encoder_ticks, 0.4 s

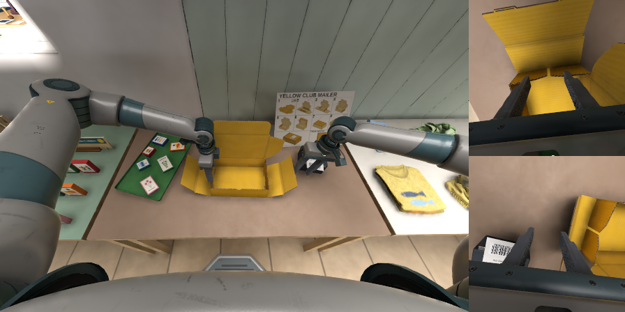R joints 70 60 -92 111 80 -68 53, 519 -300 917, 0 19 -98, 2 98 19, 54. L joints 86 27 -115 109 77 -67 -6, 522 104 905, 0 1 -100, 100 -2 0, 69. Torso joints 830. Base. Head 0 53. Camera 128 -1 1547, 60 0 -80, 0 -100 0
2849,2726,1001,3316,2959,1280,2655,54,3028,2353,745,3288,2925,1287,1983,69,830,0,0,2048,2049,2649

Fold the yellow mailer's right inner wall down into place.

2808,2715,1062,3324,3071,1398,2616,54,3019,2351,742,3279,2918,1294,1981,70,829,0,0,2048,2050,2648
